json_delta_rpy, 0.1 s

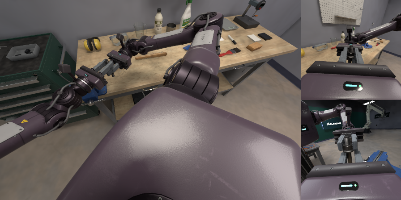R 428 -266 216, 3 100 0, 100 -3 0, 21. L 423 -287 249, -2 -100 0, -100 2 -1, 21. Camera 87 -61 560, 23 -43 -87, -88 -47 0

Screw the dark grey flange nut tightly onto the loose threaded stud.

{"right": {"position": {"x": -0.5, "y": -7.9, "z": -0.3}, "grip": 0.17}, "left": {"position": {"x": -0.4, "y": 0.1, "z": 0.2}, "grip": 0.00}}
